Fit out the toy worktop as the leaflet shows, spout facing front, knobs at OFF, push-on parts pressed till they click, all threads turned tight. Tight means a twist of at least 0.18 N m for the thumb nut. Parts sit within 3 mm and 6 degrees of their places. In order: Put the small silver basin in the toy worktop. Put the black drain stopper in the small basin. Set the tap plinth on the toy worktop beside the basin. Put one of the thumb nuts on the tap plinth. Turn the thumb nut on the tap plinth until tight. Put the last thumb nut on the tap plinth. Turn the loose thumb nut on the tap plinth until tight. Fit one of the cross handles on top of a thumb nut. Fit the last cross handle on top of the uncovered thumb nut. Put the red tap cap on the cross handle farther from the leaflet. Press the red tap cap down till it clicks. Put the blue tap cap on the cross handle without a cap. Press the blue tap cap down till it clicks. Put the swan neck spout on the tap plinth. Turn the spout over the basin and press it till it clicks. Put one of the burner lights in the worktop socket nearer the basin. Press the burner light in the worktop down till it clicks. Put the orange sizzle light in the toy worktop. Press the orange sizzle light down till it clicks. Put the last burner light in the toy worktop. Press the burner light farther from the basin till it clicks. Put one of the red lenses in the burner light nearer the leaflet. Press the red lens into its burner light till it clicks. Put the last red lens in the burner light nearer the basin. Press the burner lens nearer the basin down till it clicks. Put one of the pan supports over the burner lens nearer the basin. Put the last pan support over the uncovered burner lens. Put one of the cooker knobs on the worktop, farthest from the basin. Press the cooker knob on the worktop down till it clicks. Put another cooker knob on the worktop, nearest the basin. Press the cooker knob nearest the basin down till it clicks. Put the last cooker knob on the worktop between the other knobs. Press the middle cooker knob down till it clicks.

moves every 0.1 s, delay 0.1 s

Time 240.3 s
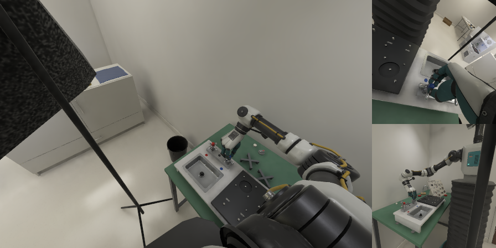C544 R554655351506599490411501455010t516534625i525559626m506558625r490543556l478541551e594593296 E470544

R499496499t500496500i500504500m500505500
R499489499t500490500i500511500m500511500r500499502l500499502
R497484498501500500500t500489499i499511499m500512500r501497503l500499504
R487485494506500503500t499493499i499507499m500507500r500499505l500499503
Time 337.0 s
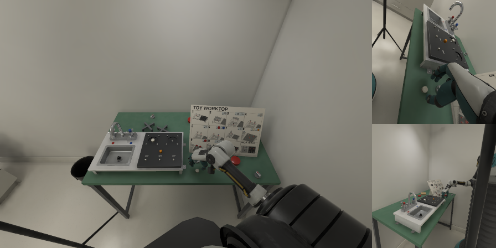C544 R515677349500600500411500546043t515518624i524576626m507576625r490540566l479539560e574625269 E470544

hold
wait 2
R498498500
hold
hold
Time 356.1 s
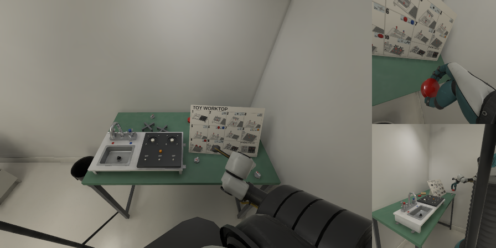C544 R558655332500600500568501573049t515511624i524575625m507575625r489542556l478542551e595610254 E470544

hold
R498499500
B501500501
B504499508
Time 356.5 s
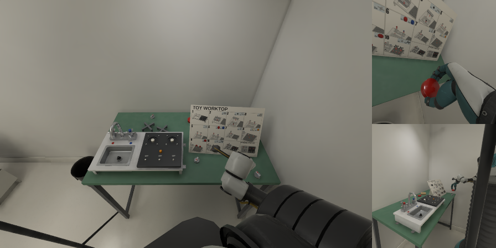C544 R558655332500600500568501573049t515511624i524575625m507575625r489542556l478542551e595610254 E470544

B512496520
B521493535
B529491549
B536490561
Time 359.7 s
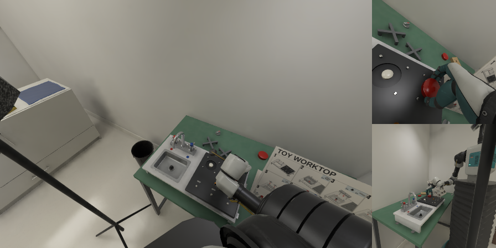C544 R558667333501600496568503574049t516511624i523575625m506575625r490543556l478542551e585619249 E470544

R499500498505500501500
Rt500521497
R498500500501500500500
hold
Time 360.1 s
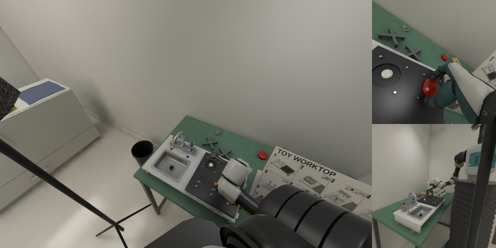C544 R558667333500600500567500574049t515512624i523575625m506575625r490543556l478542551e586619247 E470544

hold
hold
R499498500t500511499i499494499m500495498
Rt500501500i500499500m500499500
Rt500498500i500502500m500502500
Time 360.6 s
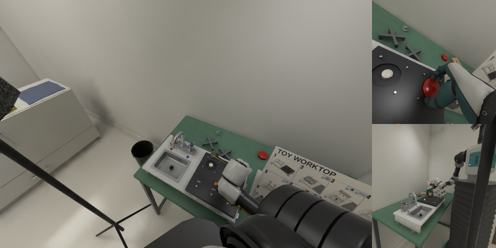C544 R558667332500600501568500574050t515511624i523576625m506575625r490543556l478542551e586618246 E470544

R498498500t500496500i500504500m500504500
Rt500493500i500510500m500511500r500499502l500499501
Rt500494500i500510500r500500504l501498505
Rt500499500i500506500m500506500r500499504l500499503
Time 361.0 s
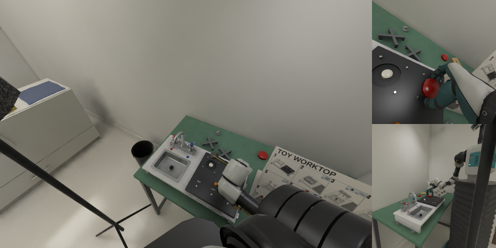C544 R558667332500600501568500574063t515506624i524583625m506583625r490542557l478541551e586618246 E470544

Rt500503500r501497504l501498506
Rt500503500r500498504
Rr500499505
R499494500l500500502
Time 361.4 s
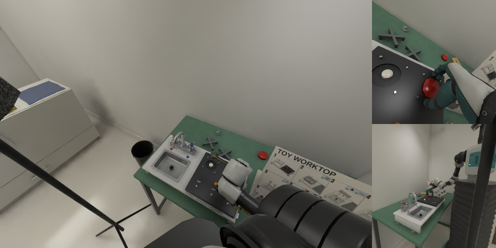C544 R558667332500600501568500574065t515507624i524587625m506586625r490540563l479539558e586618246 E470544

R498486500r500500502
R505483507r500500501
R516488518499500500500
R524496525
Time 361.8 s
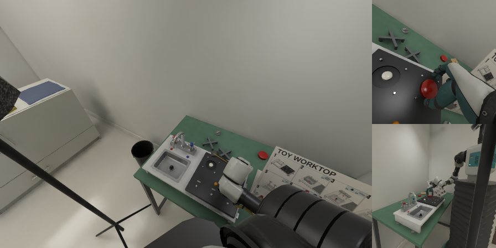C544 R560662334500600501567499574065t515507624i524587625m506586625r490540565l478539559e595610254 E470544

R518501519
R507503508
R499505500
R497507499
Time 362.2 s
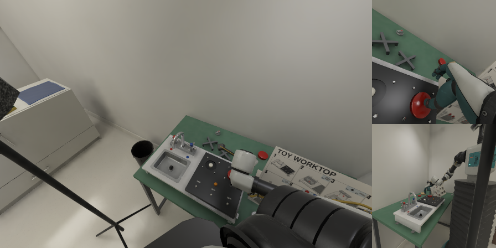C544 R565663339500600500568501574065t515507624i524587625m506586625r490540566l478539559e601602260 E470544

R497512500
R499516500
R501517499
Rt504498501
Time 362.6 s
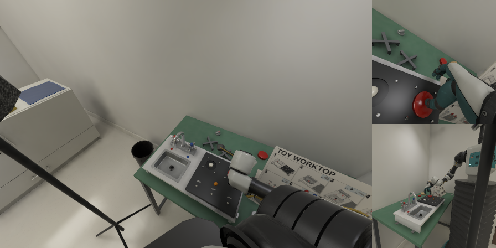C544 R565665341498600500567501574063t511509623i524587625m506586625r490540566l478539559e600605262 E470544

R503515499t506497501
hold
Rt508497502
R503510498t509488502i500507500m501507500
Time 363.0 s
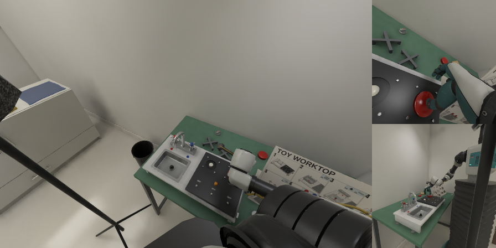C544 R565665341497600497567504574063t511509623i524587625m506586625r490540566l478539559e601604263 E470544

R503503498t510487501
R502497498t510485500
R500492498t509485499m500502500
R503486510503503498500t503493499
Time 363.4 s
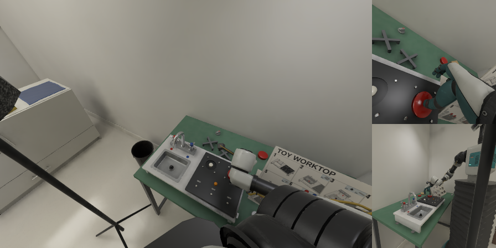C544 R565664340498600498567503574081t520498624i524593625m507593625r490540566l478539559e602602262 E470544

R510484529502505498500t496503500
R519491545501507499500t494506500
R525499553500509499500
R530505552500511499500
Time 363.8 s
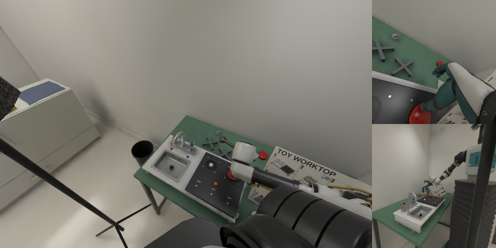C544 R571661352500600500572500569080t517499624i524593625m506593625r490540566l478539559e602597274 E470544

R534508548500512500500t499501500
R540509542501512500500
R546509536501513499500
R551510528501515499500
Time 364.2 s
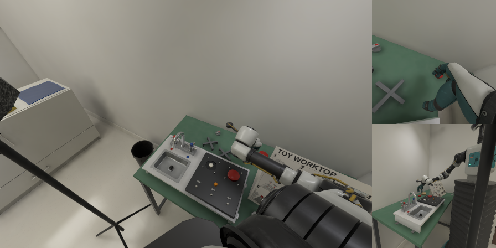C544 R585664369499600500582501557079t515500624i524593625m506593625r490540566l478539559e595604281 E470544

R555511519500515499500
R557513508500515499500
R558514498501515499500
R547516493501512499500
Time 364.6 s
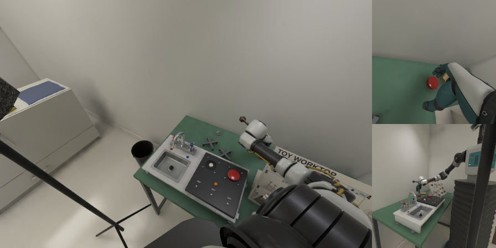C544 R606669376499600499592501539079t515500624i524593625m506593625r490540566l478539559e592604286 E470544

R531517492501508499500
R513514495
R504507497
hold
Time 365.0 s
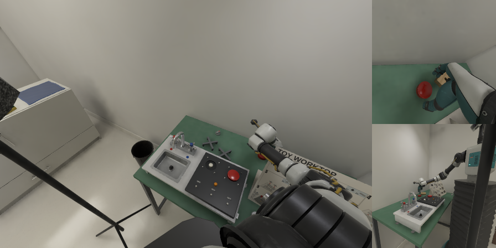C544 R617676374500600500595500530079t515500624i524593625m506593625r490540566l478539559e591605286 E470544

hold
hold
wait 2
R500497499
hold
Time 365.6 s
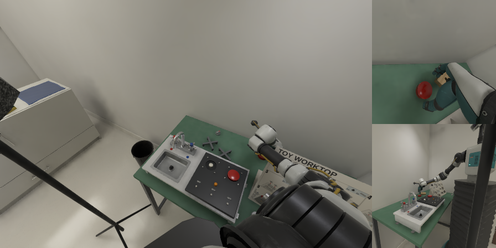C544 R617676373500600500595500530079t515500624i524593625m506593625r490540566l478539559e591605286 E470544

hold
hold
R498510499500501500500t500506500i500495500m500495500
R498521498
R497526498t500502500i500499500m500499500
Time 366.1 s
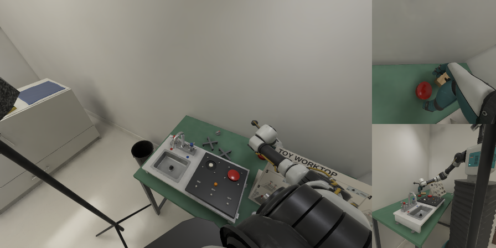C544 R618678374500600500595500530074t515503624i524591625m506591625r490540566l478539559e588608287 E470544

R499521499t500507500i500497500m500497500
R499514500t500501500i500498500m500499500
R499508499i500498500
hold
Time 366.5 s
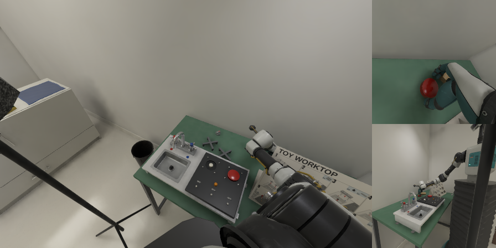C544 R617686373500600500596500530066t515507624i524588625m506588625r490540566l478539559e582612288 E470544

R499499499
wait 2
Rt500506500i500495500m500495500
hold
Ri500495500m500495500
